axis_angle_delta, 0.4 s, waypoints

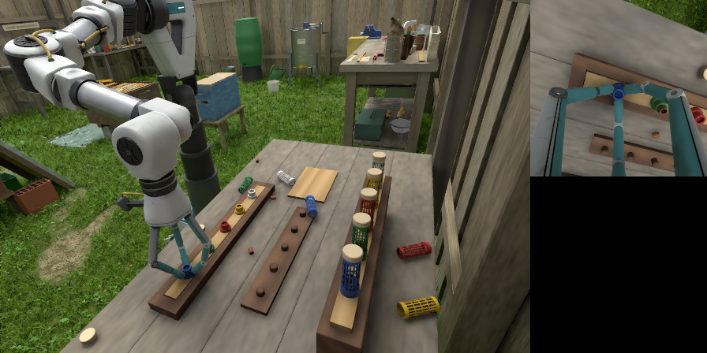R 534 -606 840, 0 0 -100, 11 99 0, 18, tips 0 -16 198, 13 8 198, -13 7 198. Base. Camera 925 -880 1303, -46 73 -51, 87 49 -9

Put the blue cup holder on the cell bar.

position: -0.1 0.0 1.5; gripper: 2.4; thumb: 0.0 -0.3 0.0; index: 0.3 0.1 0.0; middle: -0.3 0.1 0.0
base: 0.0 0.0 0.0
